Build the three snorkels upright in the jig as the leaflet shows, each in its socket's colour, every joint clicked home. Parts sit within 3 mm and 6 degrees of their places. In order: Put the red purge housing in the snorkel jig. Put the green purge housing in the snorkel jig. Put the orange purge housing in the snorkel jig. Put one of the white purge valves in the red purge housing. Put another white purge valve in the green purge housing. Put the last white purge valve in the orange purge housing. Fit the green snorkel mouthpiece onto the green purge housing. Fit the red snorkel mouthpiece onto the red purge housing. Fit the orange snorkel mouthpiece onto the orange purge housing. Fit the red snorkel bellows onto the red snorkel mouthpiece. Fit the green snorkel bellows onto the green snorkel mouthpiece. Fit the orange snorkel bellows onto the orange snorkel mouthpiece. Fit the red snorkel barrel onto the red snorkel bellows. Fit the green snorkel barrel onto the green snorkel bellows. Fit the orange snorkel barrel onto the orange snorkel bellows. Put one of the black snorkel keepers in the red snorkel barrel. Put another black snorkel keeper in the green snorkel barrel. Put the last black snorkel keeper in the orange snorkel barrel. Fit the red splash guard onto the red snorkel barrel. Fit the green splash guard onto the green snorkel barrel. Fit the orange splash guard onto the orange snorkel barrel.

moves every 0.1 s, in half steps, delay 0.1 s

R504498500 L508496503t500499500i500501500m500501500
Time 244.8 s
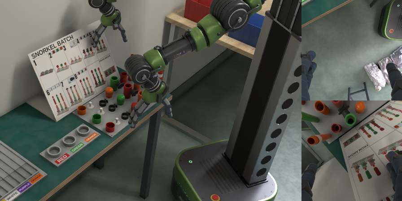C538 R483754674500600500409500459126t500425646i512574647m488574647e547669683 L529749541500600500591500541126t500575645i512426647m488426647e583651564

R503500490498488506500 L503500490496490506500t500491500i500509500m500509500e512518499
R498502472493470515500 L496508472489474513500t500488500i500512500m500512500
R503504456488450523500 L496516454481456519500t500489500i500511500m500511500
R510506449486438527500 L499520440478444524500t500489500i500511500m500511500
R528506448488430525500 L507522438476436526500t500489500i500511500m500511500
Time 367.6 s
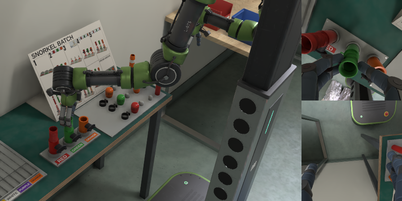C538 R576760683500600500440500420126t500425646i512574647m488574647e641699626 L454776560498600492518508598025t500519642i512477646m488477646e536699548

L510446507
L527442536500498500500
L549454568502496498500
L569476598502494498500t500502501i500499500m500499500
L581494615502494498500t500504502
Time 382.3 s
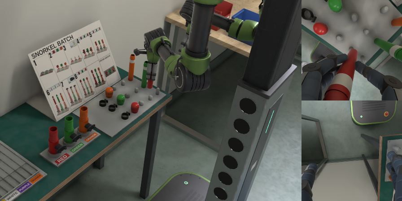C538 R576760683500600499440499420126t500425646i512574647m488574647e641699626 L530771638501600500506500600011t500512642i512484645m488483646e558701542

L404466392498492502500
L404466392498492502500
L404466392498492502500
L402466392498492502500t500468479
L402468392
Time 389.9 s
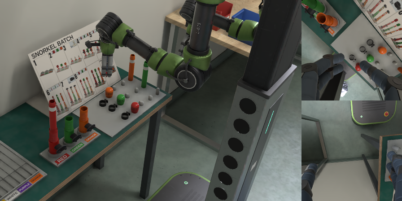C538 R576760683500600500440500420126t500425646i512574647m488574647e641699626 L486746606500600494491506599029t500524645i512478646m488477647e560701546

L591530625506506498500
L591528625
L593528625506506498500
L593528625506506500500
L593528625506506500500
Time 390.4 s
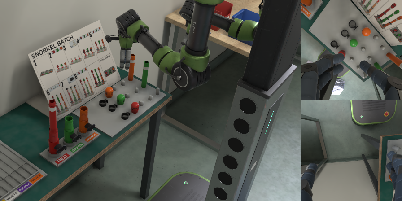C538 R576760683500600500440500420126t500425646i512574647m488574647e641699626 L503751630500600496495504600029t500524645i512478646m488477647e557701547

L591528623
L587526621504506500500
L580526610
L571524596504504500500
L553528568
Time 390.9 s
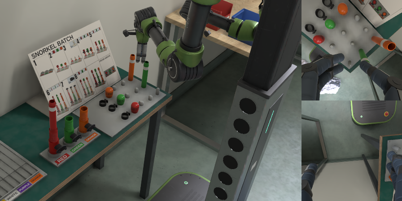C538 R576760683500600500440500420126t500425646i512574647m488574647e641699626 L519757653499600498498502600029t500524645i512478646m488477647e553701557

L533532543504502498500
L517526519
L508516507
hold
hold
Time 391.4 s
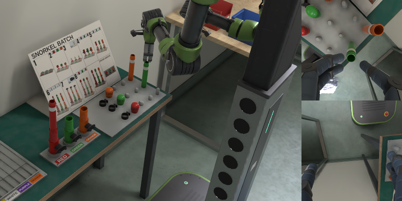C538 R577760683500600499440500420126t500425646i512574647m488574647e641698626 L526762663500600500500500600029t500524645i512478646m488477647e552700563

hold
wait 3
L498500496
hold
hold
hold
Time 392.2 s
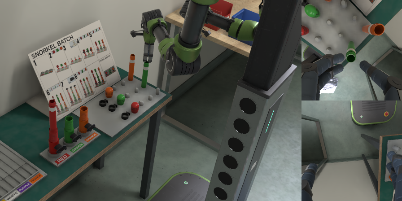C538 R577760683500600499440500420126t500425646i512574647m488574647e641698626 L526762663500600500500500600029t500524645i512478646m488477647e552700563

hold
L500520498
L498544498500502502500
L498570498
L500584498
L500590498
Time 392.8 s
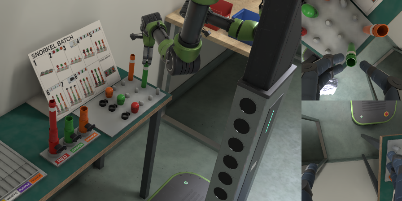C538 R577760683500600499440500420126t500425646i512574647m488574647e641698626 L526768663500600500500500600029t500524645i512478646m488477647e551700563

L502590498
L502582498
L500568496
L502546496
hold
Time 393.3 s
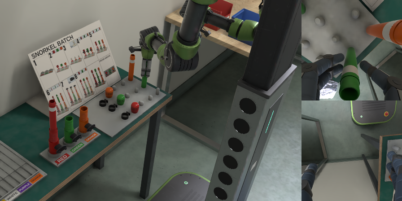C538 R576760683500600499440500420126t500425646i512574647m488574647e641698626 L526784663499600499501501600029t500524645i512478646m488477647e550699567

hold
L500502498
hold
hold
Lt500496500i500503500m500505499
L500496498t500489500i500511500m500511499
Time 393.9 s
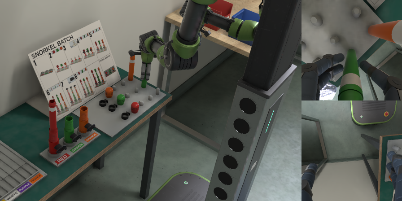C538 R577760683500600499440500420126t500425646i512574647m488574647e641698626 L526787662499600500501500600029t500524645i512478646m488477647e550699568

Lt500489496i500508498m500509497
L502490498t500498500i500501500m500502500
L502472498t500491497i500506498m500507498
L498448496t500475488i500519492m500520492
L486426479500498500500t500462475i500531484m500532483
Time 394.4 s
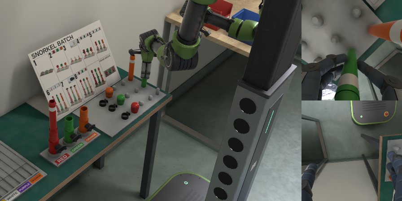C538 R576760683500600499440500420126t500425646i512574647m488574647e641698626 L526785662499600500501500600015t500516645i512484646m488483646e550699568

L469418454t500461472i500533482m500535481
L450426424500496500500t500463474m500535480
L435440403498496500500t500465476m500536480
L424454388498494500500
L421460382498494500500
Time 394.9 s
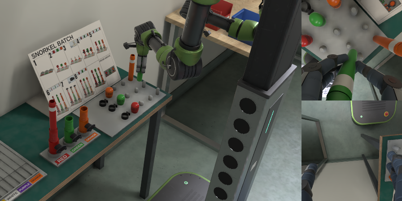C538 R577760683500600499440499420126t500425646i512574647m488574647e641698626 L518772652500600500499500600011t500513643i512486645m488483646e552701558

L419464379498494500500
L419464379498494500500
L419464379496494502500
L419464379496494502500
L419464377496494502500
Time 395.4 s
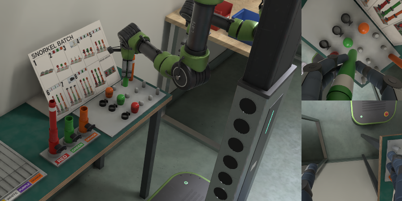C538 R576760683500600499440499420126t500425646i512574647m488574647e641699626 L502765629500600499495501600011t500513643i512486645m488483646e557701547

L417464379498494500500t500465477m500537479
L417466379498494500500
L417466379496494500500
L417466379496494502500
L417464379496494502500
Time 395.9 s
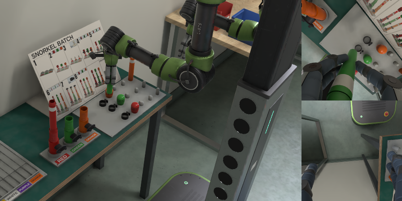C538 R576760683500600499440500420126t500425646i512574647m488574647e641699626 L487759607500600498491502600011t500513643i512486645m488483646e562701545

L417464377
L417466377496494500500
L417470377496494500500
L417474377496494500500
L417478379496494500500
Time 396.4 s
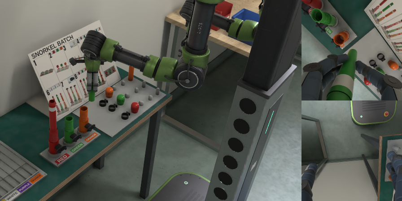C538 R576760683500600499440500420126t500425646i512574647m488574647e641699626 L471753584500600496487504599011t500513643i512486645m488483646e558701548

L421482382496494500500
L428486392
L439492407498496500500t500466478m500537478
L457506434
L473518458
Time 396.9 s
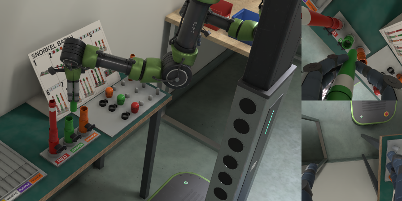C538 R576760683500600500440500420126t500425646i512574647m488574647e641699626 L456750563501600495484505599011t500513643i512486645m488483646e546701549

L488520479498498502500
hold
hold
hold
hold
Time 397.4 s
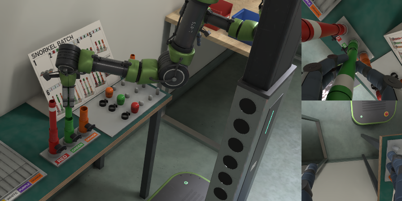C538 R576760683500600500440500420126t500425646i512574647m488574647e641698626 L454753559500600494483506598011t500513643i512486645m488483646e543700548

hold
Lt500466479i500532482m500538477
L504498500
L504498502
hold
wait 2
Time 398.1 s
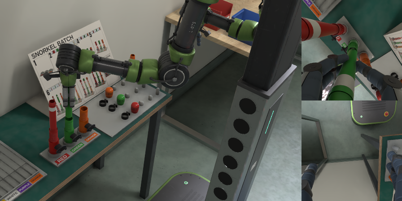C538 R576760683500600500440500420126t500425646i512574647m488574647e641698626 L454753560500600494483506598011t500513643i512486645m488483646e543700548

hold
L502506500496500498500
L502512502492500495500
L502524502
L502530502
L502536500
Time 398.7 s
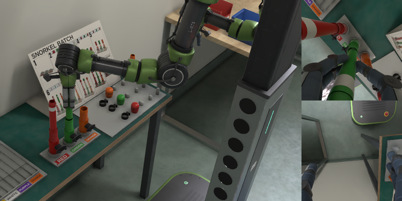C538 R576759683500600500440500420126t500425646i512574647m488574647e641698626 L454755560502600491483509598011t500513643i512486645m488483646e542700549

L502538500
L502538498
L502538498
L506538498t500463474i500531483m500534482
hold
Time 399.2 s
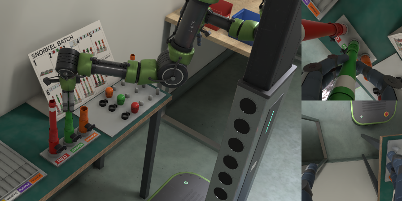C538 R577760683500600499440499420126t500425646i512574647m488574647e641698626 L453759560501600491483510598011t500513643i512487645m488484645e541700549

hold
hold
Lt500466477
hold
Lt500474485i500525489m500529488
L506518496t500491496i500509497m500511497
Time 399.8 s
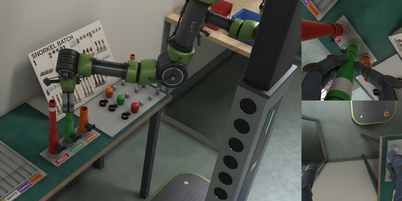C538 R577760683500600499440499420126t500425646i512574647m488574647e641698626 L453760560501599490483510598010t500510641i512485645m488481646e541700549

L506508496t500501500i500499500m500500501
L504500496t500502500i500498500m500499499
L504496498t500503500i500496500m500498499
L502492498
L504486498m500499500
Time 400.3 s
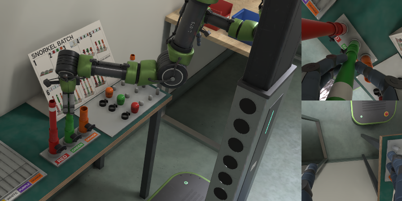C538 R576760683500600500440500420126t500425646i512574647m488574647e641699626 L454761560502600490483510598016t500514641i512483645m488478646e542700549

L504466498
L504442500
L502408500
L502384504
L510374521
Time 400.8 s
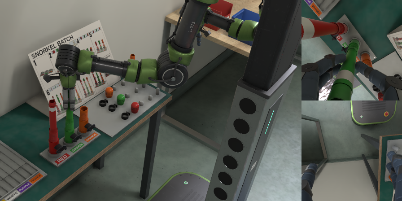C538 R576759683500600500440500420126t500425646i512574647m488574647e641699626 L454756560502600491483510598019t500515641i512481645m488476646e542700549

L523382544
L542418577502500500500
L556460605t500503502i500498501m500501500
L565496623t500506503i500497501
L568518630504500500500t500507503i500497501
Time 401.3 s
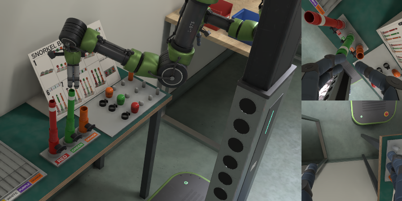C538 R576759683500600500440500420126t500425646i512574647m488574647e641698626 L458735569502600491483509598019t500515642i512481645m488477646e543700550

L568526632t500506502i500497501
L570532632506500500500
L568532632
L568532632506500500500t500502501
L568532632
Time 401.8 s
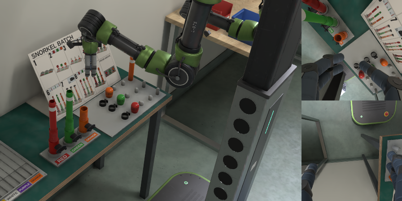C538 R576759683500600500440500420126t500425646i512574647m488574647e641698626 L469739592502600492483508598028t500523645i512478647m488477646e551701551

L568532634506500500500
L568532634
L568532634506500500500
L570532632
L570532632506500500500
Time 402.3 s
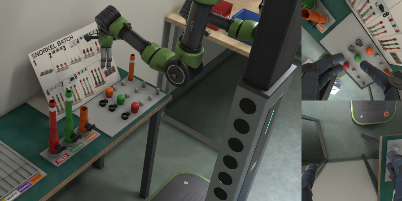C538 R576760683500600500440500420126t500425646i512574647m488574647e641699626 L483746620501600495483505598030t500524646i512477647m488477646e552701552

L568532632
L568532634506500502500
L568530634
L568532632506500500500
L568530630
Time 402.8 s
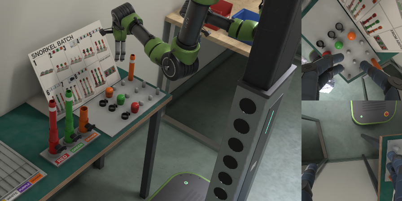C538 R576760683500600500440500420126t500425646i512574647m488574647e641698626 L494751643501600497483503598030t500524646i512477647m488477646e548700559

L565530625506500500500
L559528615
L551526598
L537530571
L525532544
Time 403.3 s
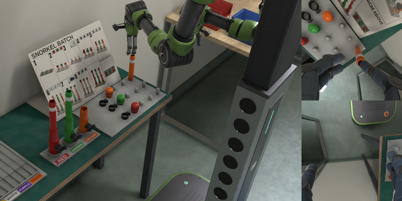C538 R576760683500600500440500420126t500425646i512574647m488574647e641698626 L507758669500600499483501598030t500524646i512477647m488477646e545697573

L513526519
L506516506
hold
hold
hold
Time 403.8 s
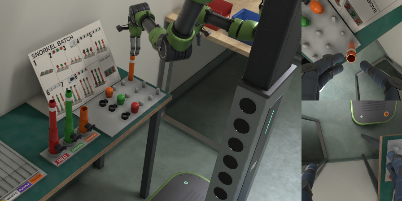C538 R577760683500600499440500420126t500425646i512574647m488574647e641698626 L510763674500600499483501598030t500524646i512477647m488477646e544696577

hold
hold
hold
L500498496
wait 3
L498520498502502500500
L498544498
L498570498
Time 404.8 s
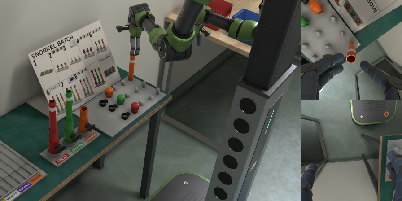C538 R577760683500600499440500420126t500425646i512574647m488574647e641698626 L510764674500600500483500599030t500524646i512477647m488477646e544696577

L500584498
L500590498
L500590496
L500582496
L500568496
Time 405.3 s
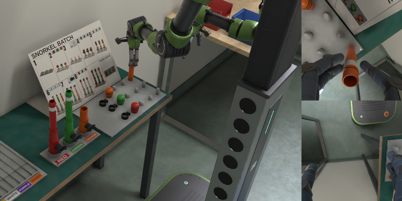C538 R576760683500600499440500420126t500425646i512574647m488574647e641698626 L510780674500600500484500599030t500524646i512477647m488477646e543695581

L500544496
hold
L500508498
L502502496500500502500
hold
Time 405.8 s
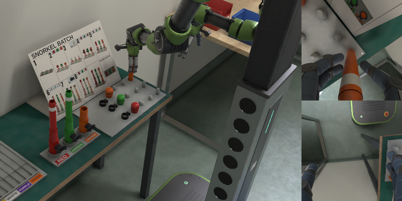C538 R577760683500600499440500420126t500425646i512574647m488574647e641698626 L510787674500600501483500599030t500524646i512477647m488477646e541693585

L502500498
hold
hold
L500498498t500496500i500504500m500504500
L500496498t500488500i500511500m500511500
L500494498t500489496i500509497m500508498
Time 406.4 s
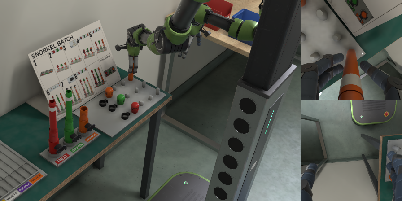C538 R577760683500600499440500420126t500425646i512574647m488574647e641698626 L510787674500600500483500599029t500524646i512478647m488478646e541693585

L500490498t500498500i500503500m500502500
L502470498t500493497i500506498m500506498
L500446494t500476489i500518493m500519492
L490424473t500462477i500530485m500531485
L476416444500502500500t500460472i500533481m500535481
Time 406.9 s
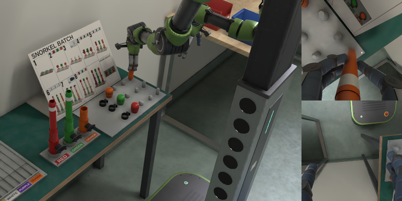C538 R577760683500600499440499420126t500425646i512574647m488574647e641698626 L510785674500600500483500599016t500517645i512484646m488483646e542694583

L461426409498504500500
L451440384498506500500t500464475i500532482m500536480
L444452369498506500500m500537479
L440458363498508500500
L441460361
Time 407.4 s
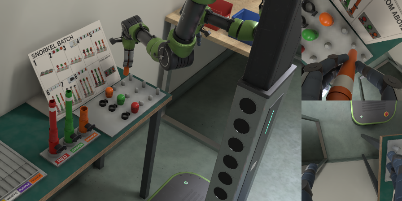C538 R577760683500600499440499420126t500425646i512574647m488574647e641698626 L504772661500600500485500599011t500512643i512486646m488483646e546699567

L441462361496508500500
L441462359496508500500
L441464359496508500500
L441464359496506500500
L441464361496506500500
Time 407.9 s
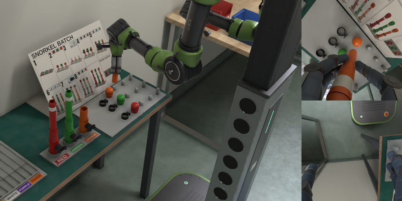C538 R576760683500600499440499420126t500425646i512574647m488574647e641698626 L491764633500600499491501600011t500513643i512486646m488483646e552701553

L441462361496506500500
L441462361496508500500
L441462361t500465477m500538478
L441464361496508500500
L443464361
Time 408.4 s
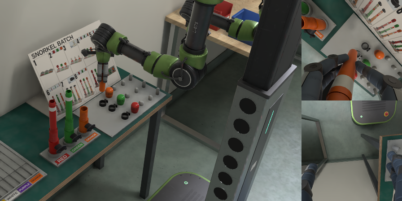C538 R576760683500600499440500420126t500425646i512574647m488574647e641699626 L479757606500600497495503600011t500513643i512486646m488483646e556701549

L442466365496506502500
L447470376496506502500
L454476392496506500500
L468494421
L480510450
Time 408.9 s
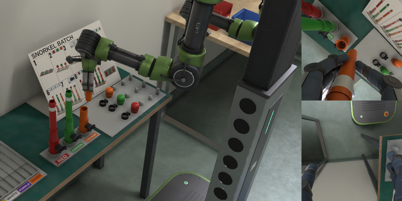C538 R576760683500600499440500420126t500425646i512574647m488574647e641699626 L469751584500600496499504600011t500513643i512486646m488483646e553701549

L492516475t500469482i500529485m500535481
L497512488t500474487i500525488m500531484
Lt500476488i500523489m500529485
Lt500475487
hold
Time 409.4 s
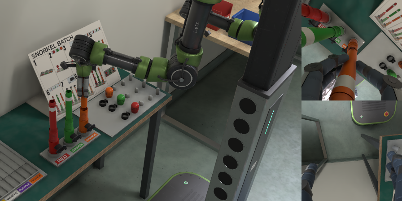C538 R576760683500600500440500420126t500425646i512574647m488574647e641698626 L466753576500600495500505600012t500514644i512487646m488483646e551701549

hold
L502506502496500500500
L500512504494500500500
L502524504494500498500
L502530502
L502536500
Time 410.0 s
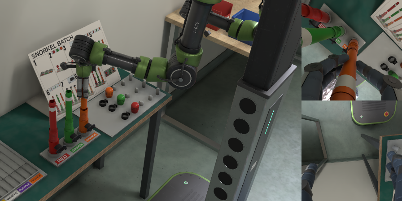C538 R576760683500600500440500420126t500425646i512574647m488574647e641699626 L466754576501600493500507600012t500514644i512487646m488483646e550701550

L502538498
L502540498
L502538498
L504538498t500468480i500525487m500528487
Lt500465477i500527486m500531485
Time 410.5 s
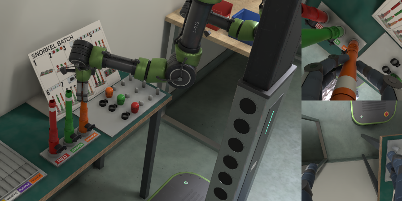C538 R577760683500600500440500420126t500425646i512574647m488574647e641698626 L465760576501600492500508600011t500514644i512488645m488483646e550701550

L504526496t500463474i500530484m500535482
hold
Lm500537481
Li500530483
Lt500473484i500524489m500529488
L506514498t500490496i500509497m500511497
L506508498t500501500i500499500m500500501
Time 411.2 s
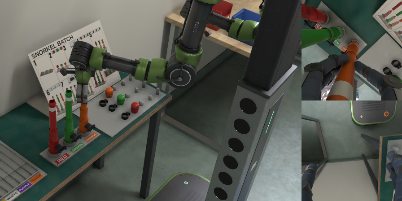C538 R577760683500600500440499420126t500425646i512574647m488574647e641698626 L465761576500600491500509600010t500511642i512487645m488481646e550701550

L504502498t500502500i500498500m500499500
L504500496t500503500i500497500m500498500
L502494498t500503500i500496500m500497499
L504488498t500510502i500489501m500494499
L504468498t500513503i500488501m500494499
